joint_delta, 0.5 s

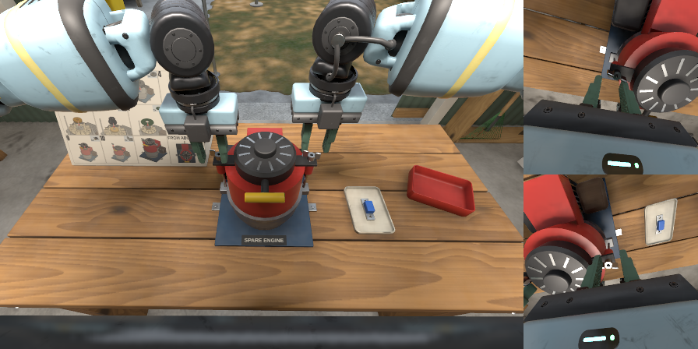R joints 125 27 -93 95 -81 91 -112, 507 -107 223, -1 -1 -100, -1 -100 1, 32. L joints 121 28 -87 102 96 -94 74, 478 95 223, 0 -1 -100, -1 -100 1, 32. Torso joints 421. Base. Head 0 52. Camera 182 0 542, 62 0 -79, 0 -100 0

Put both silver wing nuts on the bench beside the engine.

R502501504531503498531501 L498479502458496499479501 B500500500
